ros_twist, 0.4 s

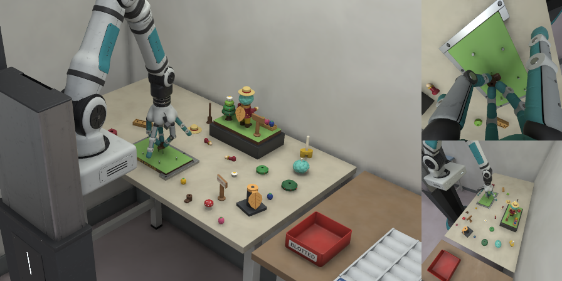R 460 105 66, -1 0 -100, -4 100 0, 14, tips 0 -14 146, 100 -33 140, 9 12 147, -9 12 147, -100 -33 140. Base. Camera -803 -1252 1176, 64 57 -51, 67 -74 2

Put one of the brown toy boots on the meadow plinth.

twist: {linear: {x: 0.001, y: 0.001, z: -0.022}, angular: {x: 0.00, y: 0.00, z: 0.00}}
gripper: {position: 0.000}
thumb: {thumb_x: 0.000, thumb_y: 0.000, thumb_z: 0.000}
index: {index_x: 0.000, index_y: 0.000, index_z: 0.000}
middle: {middle_x: 0.000, middle_y: 0.000, middle_z: 0.000}
ring: {ring_x: 0.000, ring_y: 0.000, ring_z: 0.000}
little: {little_x: 0.000, little_y: 0.000, little_z: 0.000}
cmd_vel: {linear: {x: 0.000, y: 0.000}, angular: {z: 0.000}}
